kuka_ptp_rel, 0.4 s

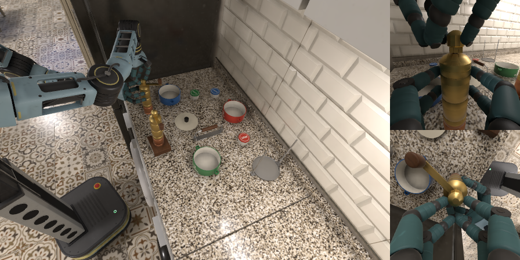R joints 68 7 -68 60 -119 94 41, 556 -36 206, 1 0 -100, -99 -11 -1, 22, tips 18 -18 130, 19 20 130, -19 7 130, -19 -8 130. L joints 20 13 -54 65 19 21 96, 553 -53 133, 72 -70 1, -70 -72 0, 40, tips 18 29 131, 19 -28 130, -19 -28 131, -19 29 131. Torso joints 916. Base. Camera 192 -730 813, 45 41 -79, 72 -69 5

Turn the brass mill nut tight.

R: PTP_REL {A1 0.01, A2 -0.04, A3 -0.01, A4 -0.05, A5 0.00, A6 0.00, A7 0.00}
R: GRIP(36.5)
R: SET_thumb({thumb_x 0.9, thumb_y -6.8, thumb_z 1.3})
R: SET_index({index_x 0.0, index_y 3.2, index_z 1.2})
R: SET_middle({middle_x 0.0, middle_y 14.0, middle_z 1.2})
R: SET_ring({ring_x 0.0, ring_y -14.6, ring_z 1.3})
L: GRIP(25.3)
